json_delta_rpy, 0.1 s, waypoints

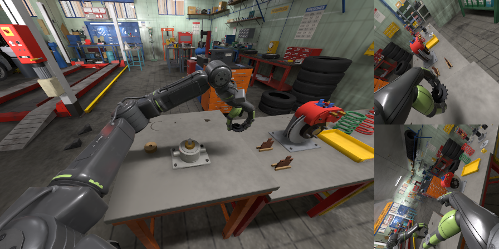R 325 -369 320, 44 89 7, 89 -42 -19, 96, tips 15 -12 123, 21 106 124, 4 106 125, -13 107 122, -28 104 102. L 533 8 176, 1 0 -100, -58 81 -1, 47, tips 16 -14 124, 24 -76 125, 6 -77 125, -10 -42 56, -22 -42 51. Base. Head 23 36. Camera 102 32 464, 74 32 -59, 40 -92 0

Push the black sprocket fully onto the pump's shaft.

{"right": {"position": {"x": -0.2, "y": 0.8, "z": 0.3}, "rotation": {"roll": -0.1, "pitch": 0.0, "yaw": 0.0}}, "left": {"position": {"x": -33.1, "y": 78.8, "z": 0.0}, "rotation": {"roll": 0.5, "pitch": 0.1, "yaw": 4.6}, "grip": 0.34, "thumb": {"thumb_x": 0.7, "thumb_y": -11.7, "thumb_z": -1.2}, "index": {"index_x": -0.8, "index_y": 6.6, "index_z": -0.9}, "middle": {"middle_x": 0.0, "middle_y": 5.6, "middle_z": -1.3}, "ring": {"ring_x": 0.5, "ring_y": 1.2, "ring_z": 0.9}, "little": {"little_x": 0.4, "little_y": 0.0, "little_z": -0.2}}, "base": {"forward": 0.0, "left": -0.1, "turn_left": 0.0}, "head": {"pan": -0.3, "tilt": 0.1}}
